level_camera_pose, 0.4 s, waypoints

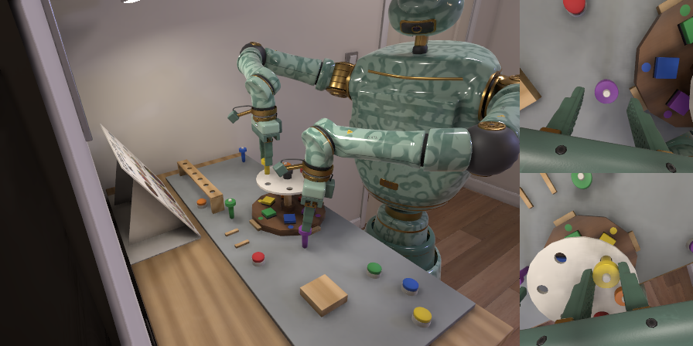R 0 368 828, 0 100 0, -30 0 95, 30. L 93 448 635, -14 99 2, 20 0 98, 54. Base. Camera 550, -2 45 89, 100 5 0
R500592457500600500470500595030 L523612409486599502520500598054 B500500500

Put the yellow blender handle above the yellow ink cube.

R500600457500600500470500595020 L522618409486599503520500598054
